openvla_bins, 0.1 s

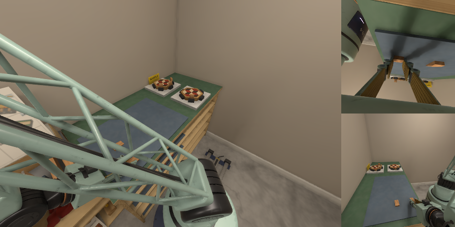R -209 244 576, 48 3 87, -80 -40 45, 35. Base. Head -52 41. Camera 601, 0 -75 -66

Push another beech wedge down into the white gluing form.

128 126 126 128 128 128 39 128 128 128 128 128
